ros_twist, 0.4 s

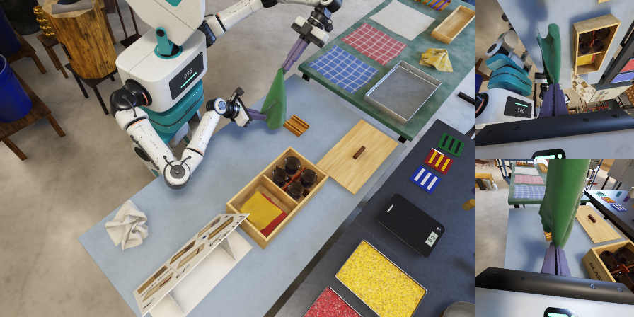R 415 142 177, 46 68 -57, 83 -56 0, 2. L 451 207 421, -20 -64 -74, 95 -30 0, 2. Base. Camera 757 -686 1211, -26 48 -84, 85 53 4

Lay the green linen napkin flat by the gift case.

right_twist: {linear: {x: -0.003, y: -0.010, z: 0.005}, angular: {x: -0.03, y: 0.01, z: 0.02}}
right_gripper: {position: 0.000}
left_twist: {linear: {x: -0.002, y: -0.002, z: -0.005}, angular: {x: 0.02, y: -0.09, z: -0.09}}
left_gripper: {position: 0.001}
cmd_vel: {linear: {x: 0.000, y: 0.000}, angular: {z: 0.000}}
